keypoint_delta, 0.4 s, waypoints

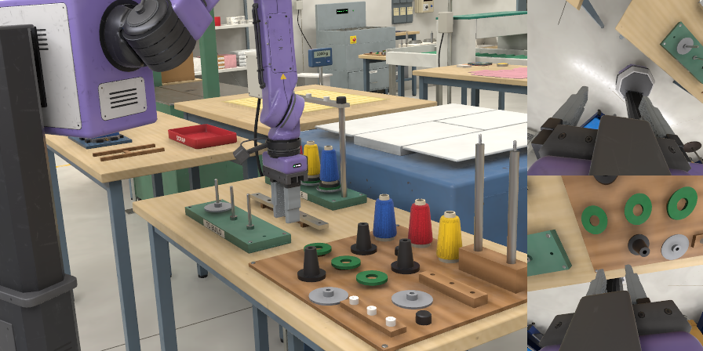R 21 418 1314, -1 100 0, 48 0 -87, 36. L -474 171 1760, 0 100 0, 81 0 -59, 94. Base. Camera 534, -1 25 97, 100 6 0

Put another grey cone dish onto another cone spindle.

R564564354501500499501499499 L500500500 B500500500
